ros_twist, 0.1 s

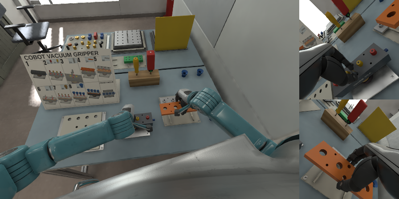R 362 -260 126, 0 0 -100, 99 -17 0, 51, tips 14 11 125, 23 77 125, 5 77 125. L 369 -22 102, 0 0 -100, -98 18 0, 5, tips 15 -32 125, 16 -60 126, 7 -44 67. Base. Head -17 56. Camera 88 -21 673, 53 -17 -83, -30 -96 0

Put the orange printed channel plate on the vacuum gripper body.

right_twist: {linear: {x: 0.000, y: 0.000, z: 0.000}, angular: {x: 0.00, y: 0.00, z: 0.00}}
right_gripper: {position: 0.036}
right_thumb: {thumb_x: 0.000, thumb_y: 0.000, thumb_z: 0.000}
right_index: {index_x: 0.000, index_y: 0.000, index_z: 0.000}
right_middle: {middle_x: 0.000, middle_y: 0.000, middle_z: 0.000}
left_twist: {linear: {x: 0.003, y: 0.029, z: 0.068}, angular: {x: 0.00, y: 0.00, z: 0.00}}
left_gripper: {position: 0.015}
left_thumb: {thumb_x: 0.000, thumb_y: 0.000, thumb_z: 0.000}
left_index: {index_x: 0.000, index_y: 0.000, index_z: 0.000}
left_middle: {middle_x: 0.000, middle_y: 0.000, middle_z: 0.017}
cmd_vel: {linear: {x: 0.000, y: 0.000}, angular: {z: 0.00}}
head: {pan: 0.00, tilt: 0.00}
